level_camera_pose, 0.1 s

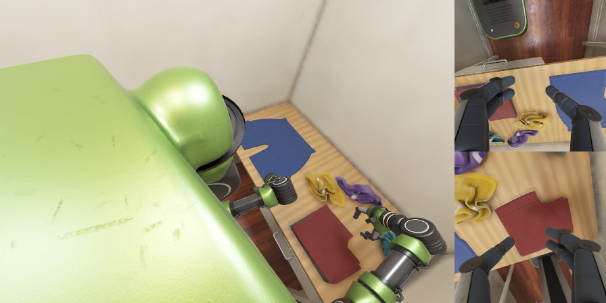R 571 758 147, 6 100 1, 15 0 -99, 49, tips 0 -34 146, 12 33 147, -12 33 147. L 203 769 289, 9 100 1, -18 1 98, 49, tips 0 34 145, 12 -33 147, -12 -33 147. Base. Head 65 55. Camera 1839, 0 82 57, 100 0 0
R643689287506600501515500401049t500500500i500500500m500500500 L551692322509600501482501598049t500500500i500500500m500500500 B500500500 E500500

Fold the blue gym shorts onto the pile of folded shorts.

R648686293502600500497500400050 L548688323503600500500500600050
